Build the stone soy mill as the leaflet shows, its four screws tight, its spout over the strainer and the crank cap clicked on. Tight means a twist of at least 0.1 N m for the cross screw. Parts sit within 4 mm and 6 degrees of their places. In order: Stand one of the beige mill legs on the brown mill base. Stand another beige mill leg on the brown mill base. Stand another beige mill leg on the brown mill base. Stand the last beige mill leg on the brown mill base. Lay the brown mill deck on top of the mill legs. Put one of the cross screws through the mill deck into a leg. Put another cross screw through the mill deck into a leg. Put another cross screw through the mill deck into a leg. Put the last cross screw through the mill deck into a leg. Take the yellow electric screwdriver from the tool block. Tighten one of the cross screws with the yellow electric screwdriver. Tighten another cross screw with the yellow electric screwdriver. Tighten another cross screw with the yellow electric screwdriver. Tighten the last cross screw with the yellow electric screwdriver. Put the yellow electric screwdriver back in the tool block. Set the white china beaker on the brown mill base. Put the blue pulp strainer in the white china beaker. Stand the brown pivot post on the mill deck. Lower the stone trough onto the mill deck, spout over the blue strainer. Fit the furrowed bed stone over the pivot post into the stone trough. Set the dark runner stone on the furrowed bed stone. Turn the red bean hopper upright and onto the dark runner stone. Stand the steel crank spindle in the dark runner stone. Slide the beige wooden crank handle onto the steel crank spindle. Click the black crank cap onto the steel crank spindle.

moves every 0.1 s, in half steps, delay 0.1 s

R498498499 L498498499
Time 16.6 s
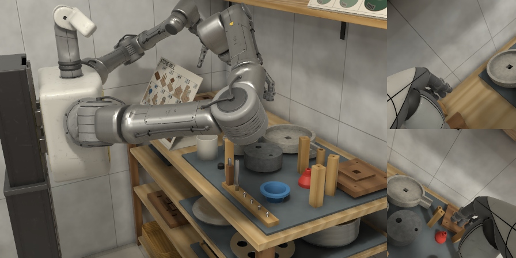C523 R538609563500600500595500532104t509490633i525612635m507613635r489613631e523588473 L520611679500600500405500468104t509510633i525388635m506387635r489387631e432603717

R496498501
R492498505506500502500
R482498515512502507500e500502500
R472498524520504514500e499500497
R458494534527504518500e499500497
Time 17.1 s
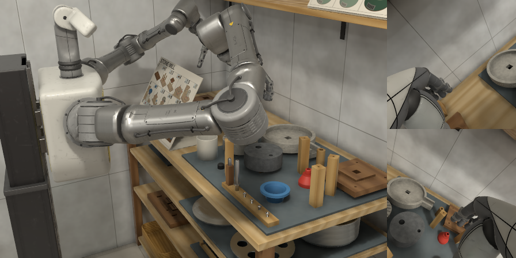C523 R537609564498600504595501531104t509490633i525612635m507613635r489613631e523588473 L520611679500600500405500468104t509510633i525388635m506387635r489387631e432603717

R446490544535506526500e499502497
R432484552542510537500e499502497
R422476557547512547500e499504497
R411464557550516556500e498504493
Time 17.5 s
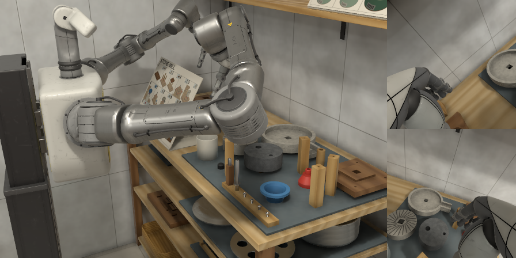C523 R526607574481594528595511528104t509490633i525612635m506613635r489613631e522587473 L520611679500600500405500468104t509510633i525388635m506387635r489387631e432603717

R401450555552520568500e498504495
R396436552552524581500e496504492
R398422546549528594500e496506492
R405408538543530605500e496504492
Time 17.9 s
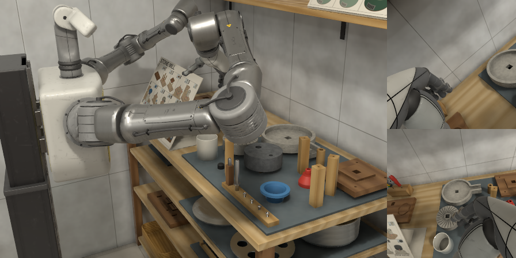C523 R502594589447554565582551524104t509490633i525612635m506613635r489613631e521587471 L520611679500600500405500468104t509510633i525388635m506387635r489387631e432603717

R417394529538532618500e496506492
R432386522530532628500e497506490
R452384514523530636500e498510493
R474388507515528640500e498510493
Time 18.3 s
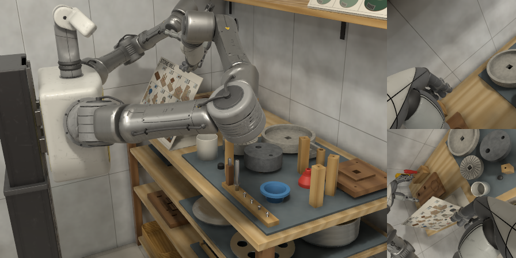C523 R487573596445495583534590527104t509490633i525612635m506613635r489613631e521586470 L520611679500600500405500468104t509510633i525388635m506387635r489387631e432603717

R495396502509524644500e499512491
R515408501503520648500
R530424500500516647500
R543440499498514644500
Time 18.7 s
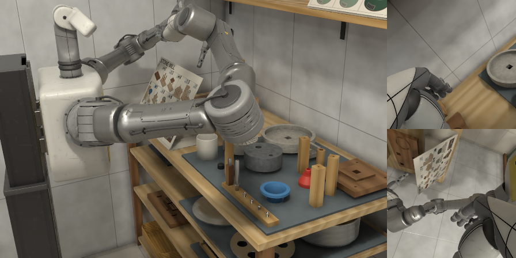C523 R488547598500455589437569535104t509490633i525612635m506613635r489613631e519585468 L520611679500600500405500468104t509510633i525388635m506387635r489387631e432603717

R551454500498512640500
R554470498496510633500
R555484501496508626500
R553496500498508616500
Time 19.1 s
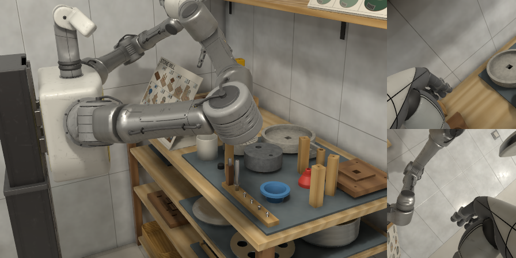C523 R499540598540477589409497540104t509490633i525612635m506613635r489613631e518585466 L520611679500600500405500468104t509510633i525388635m506387635r489387631e432603717

R551506500500508606500e504514501
R545512499502508594500e503510499
R539514499502508582500
R533514497502508569500
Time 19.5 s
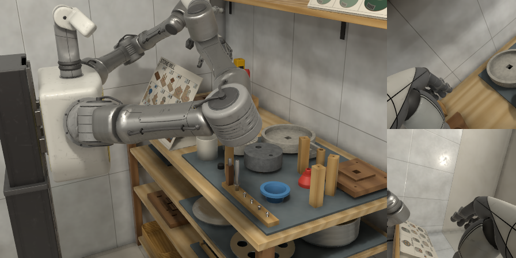C523 R511543599548515587439435545104t509490633i525612635m506613635r489613631e518586466 L520611679500600500405500468104t509510633i525388635m506387635r489387631e432603717

R527514497502508554500
R518512498501506539500
R510508497499504525500
R503502497500502513500
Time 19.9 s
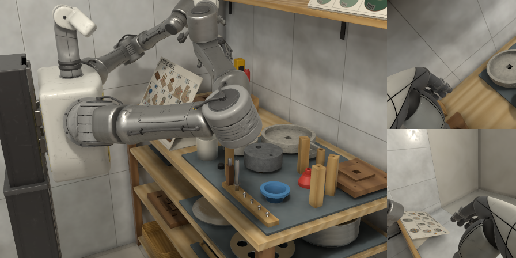C523 R517547599541534585475415546104t509490633i525612635m506613635r489613631e518586465 L520611679500600500405500468104t509510633i525388635m506387635r489387631e431603717

hold
R498498499
hold
hold
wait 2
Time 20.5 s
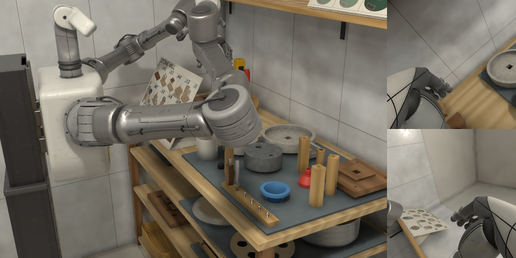C523 R517547598541535584478414547104t509490633i525612635m506613635r489613631e518586465 L520611679500600500405500468104t509510633i525388635m506387635r489387631e431603717

R495498496
hold
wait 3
Rr500491501
Rr499460495
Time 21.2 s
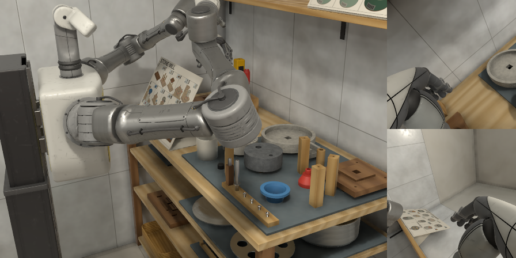C523 R517547598541535584478414547104t509490633i525612635m506613635r489613631e518586465 L520611679500600500405500468104t509510633i525388635m506387635r489387631e431603717

Ri501500500r500434467
Rr500443446
Rr502471451
Rr501494473
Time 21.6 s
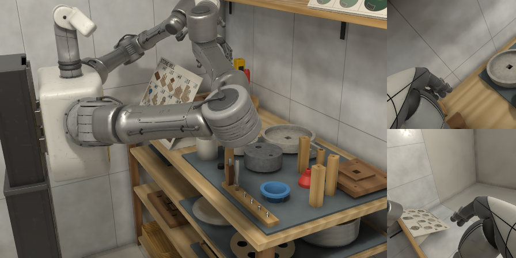C523 R517547598541535584478414547104t509490633i526612635m506613635r488548601e518586465 L520611679500600500405500468104t509510633i525388635m506387635r489387631e431603717

Rr501501490
Rr500501495
Rr500501497 E502492
E508472
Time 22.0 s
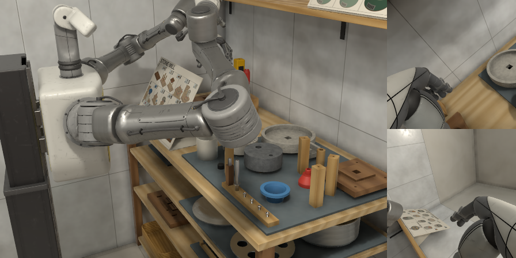C523 R517547598541535584478414547104t509490633i526612635m506613635r489544573e518586465 L520611679500600500405500468104t509510633i525388635m506387635r489387631e431603717

E515449
E518440
E514452
hold
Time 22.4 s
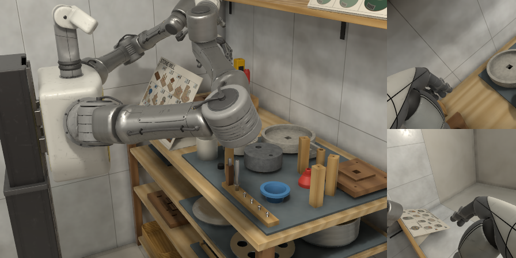C523 R517547598541535584478414547104t509490633i526612635m506613635r489544572e518586465 L520611679500600500405500468104t509510633i525388635m506387635r489387631e431603717

hold
hold
hold
hold
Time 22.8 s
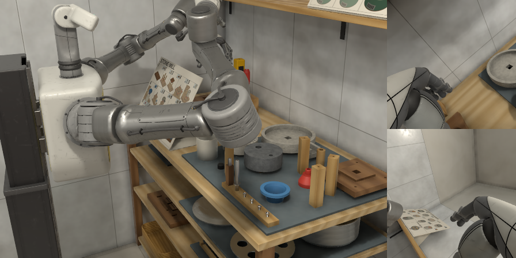C523 R517547598541535584478414547104t509490633i526612635m506613635r489544572e518586465 L520611679500600500405500468104t509510633i525388635m506387635r489387631e431603717

hold
R515514487500504500500t500503501i500498501m500499500 L491492500495504496500
R535530476499508502500t501506501i500495501m500495500 L486484502488508492500
R553544469497516507500t501509501i500492501m500492500 L478476505482512487500
R567552464493522510500t502510500i500491500m500490500e478516466 L473474507474514484500
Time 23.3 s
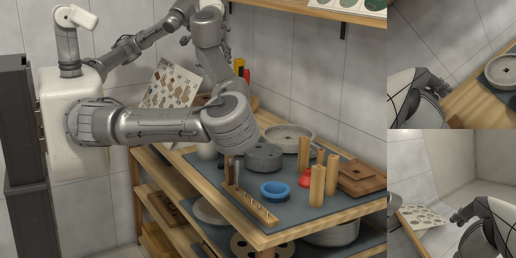C523 R522551595544536582481414548098t509494634i526607637m506610635r489544572e517589463 L518609679503600495404502472104t509510633i525388635m506387635r489387631e428603718

R575558461492526514500t502509499m500489500e474510464 L465472510470516484500
R574560459491530516500t501509500m500489500e475504469 L461472509470518484500
R571562455490532517500t501509500i500498498m500489500e475500469 L460476506469520486500
R568562452489532519500t502510500i500494499m500489500 L459480503467520485500
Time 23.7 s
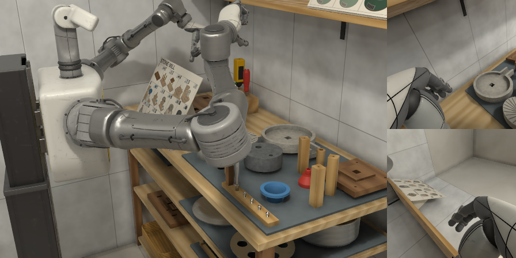C523 R540566585555547568503417555073t511507634i526599636m506595635r489544572e510592453 L511603680513595471402509485104t509510633i525388635m506387635r489387631e410607721

R562564449490530522500t502510500i500491500m500489500 L455482502466518487500
R558564449489530524500t502509500i500490500m500495500 L452484500467518490500
R554564448488530526500t500503500i500489500m500495500 L449488497467520491500
R552564447490528526500t500502500i500495500m500496500 L448492494467522491500
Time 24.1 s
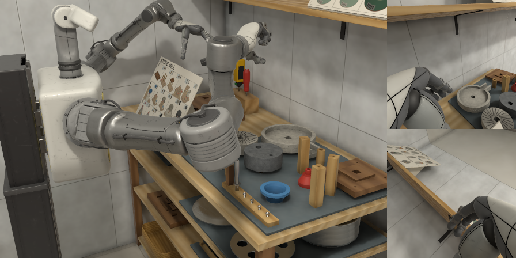C523 R552578576559560554525422558054t513518634i525589635m506585635r489544572e506591449 L503600679516585450401515494104t509510633i525388635m506387635r489387631e400611722

R549564445490526526500t500502500i500495500 L447498491466522493500
R548566443489526528500t500503500i500498500r500500499 L446500489467522496500
R543564443489524528500t501516497i499491499m500493498r500500497 L443504485466522498500
R541564444489524530500t500501500i500498500m501500500r500499500 L442506483468522499500
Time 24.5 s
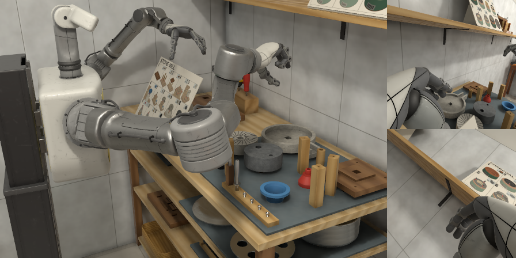C523 R563593564554574540550434556046t514520634i525583635m506581635r489544571e502590445 L492599677511570430402520505104t509510633i525388635m506387635r489387631e394623721

R541564444487522529500r500500501e491484496 L439512479467522500500
R541564444487522529500m500504501 L438516476466524502500
R538564445488520532500 L435520473465524504500
R538564445488518532500 L433526468467524505500
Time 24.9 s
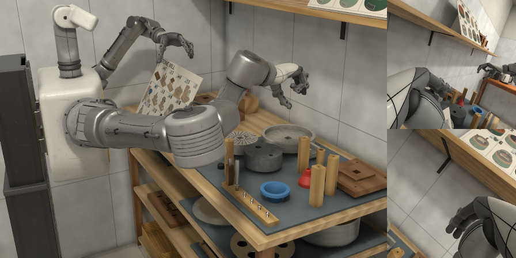C523 R572610550539589524574455550045t514521634i525581635m507582635r489544572e499587443 L477601671498549413404523515104t509510633i525388635m506387635r489387631e389642716

R537564447486516531500 L433532463468522508500
R538564449486516531500 L432536461467522509500
R537568453483516532500 L429542457466522511500
R538570456483514532500 L429550453468522512500
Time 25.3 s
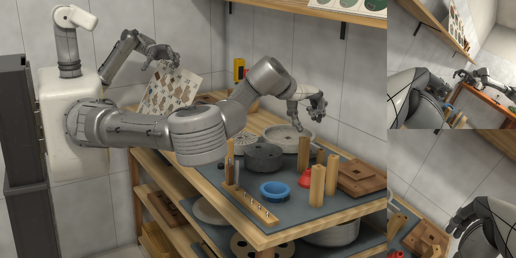C523 R579623540521597513586475545045t514520634i525581635m507582635r489544572e500587444 L464606664485530406405523522104t509510633i525388635m506387635r489387631e383654710

R535574461484510530500 L430558446469520515500
R530574467485508524500 L432562441468520518500
R518564480489504515500e525516522 L436570438469516521500
R509548491495502506500e514508513 L438576437470514522500
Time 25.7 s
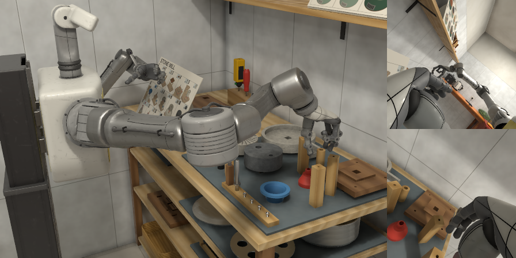C523 R585639532502600501591498541045t514520634i525581635m507582635r489544572e506590449 L450618653470505405406518530104t509510633i525388635m506387635r489387631e372670698

R502524496e506506505 L444582435473510525500
L452586432475506526500
L459590431477502527500
L468594431478498530500
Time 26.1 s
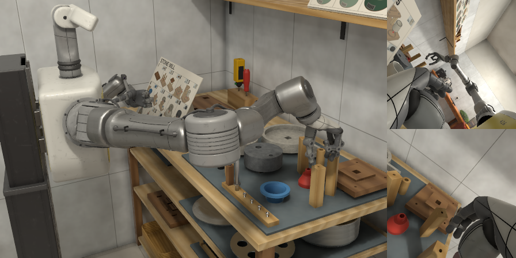C523 R586643532500600500592500540045t514520634i525581635m507582635r489544572e508591450 L438636638468477408405506532104t509510633i525388635m506387635r489387631e350681673

L478596433480492530500
L488596435482488529500
L498594437486486531500
L507592442489484530500e457500415
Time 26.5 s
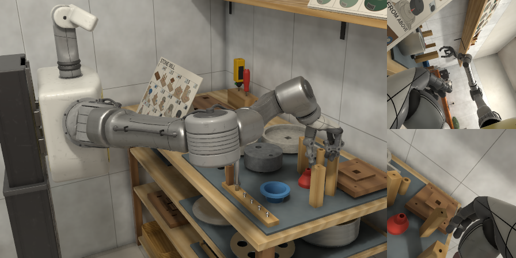C523 R586643532500600500592500540045t514520634i525581635m507582635r489544572e508591450 L436653626479459411404492526104t509510633i525388635m506387635r489387631e338682658

L516590446489480528500e467502417
L526588448489476528500
L534584449491474529500
R497498501 L541580453494472528500
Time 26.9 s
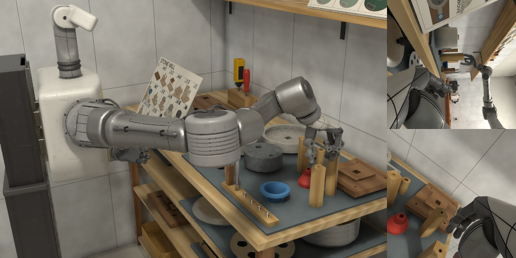C523 R586643531500600500592500540045t514520634i525581635m507582635r489544572e508591450 L442674613506447416405471512104t509510633i525388635m506387635r489387631e330682636

L548576458497470525500
L555572461497470525500
L559566465498470523500e517514433
L558558469499472522500e518514455
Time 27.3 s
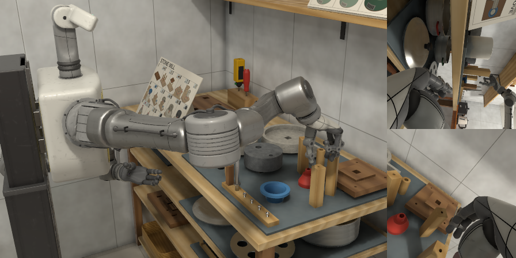C523 R586643531500600500592500540045t514520634i525581635m507582635r489544572e508591450 L453687606529446421410457496104t509510633i525388635m506387635r489387631e331684625

L546546475502478516500e512510488
L532534482501484512500e509506500
L517520492e505502498
Le502500496
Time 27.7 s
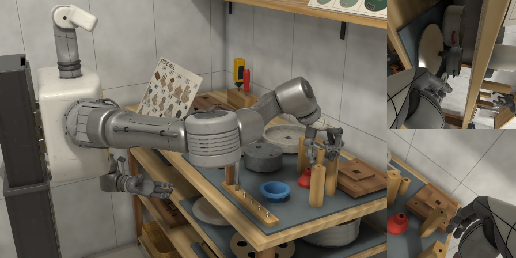C523 R586643532500600500592500540045t514520634i525581635m507582635r489544572e508591450 L463697601545450426416448484104t509510633i525388635m506387635r489387631e334686619

hold
hold
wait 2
R498496504 L497498503
hold
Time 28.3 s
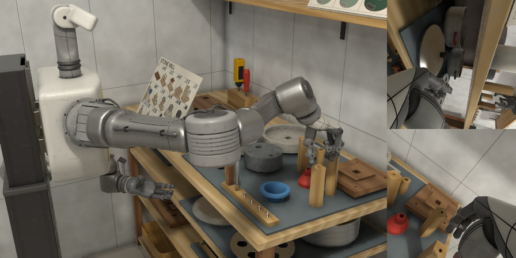C523 R586644531500600500592500540045t514520634i525581635m507582635r489544572e508591450 L463697601546450426416448484104t509510633i525388635m506387635r489387631e334686619

hold
hold
R495520502
R494542504500498500500t500503500i500498500m500498500
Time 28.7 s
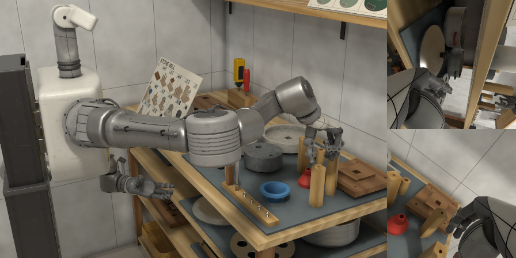C523 R586644532500600500592500540045t514520634i525581635m507582635r489544572e508591451 L463697601546450426416448484104t509510633i525388635m506387635r489387631e334686619

R495550502t501506500i500495500m500495500
R497542501
R497524501t501504500i500495500m500495500
R497510501t501504500i500495500m500495500
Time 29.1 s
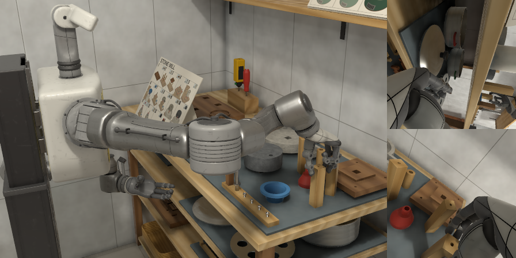C523 R586654532500600500591500541035t514526634i525577635m507577635r489544572e509595450 L463697601546450426416448484104t509510633i525388635m506387635r489387631e334686619

Ri500495500m500495500
Rt501503500i500495500m500495500
Rt501503500i500495500m500495500
Rt500501500i500495500m500495500
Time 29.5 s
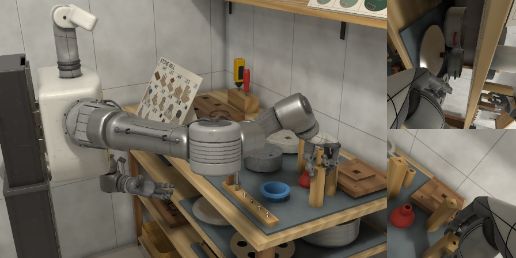C523 R586654532500600500591500541027t515528634i525571636m507571635r489544572e509596450 L463697601546450426416448484104t509510633i525388635m506387635r489387631e334686619

Ri500499500m500499500
Rt501509498i499497499m500497499r500500498
Rt502518495i499494498m500494497r500500497
Rt502523493i499490497m500491496r500500497
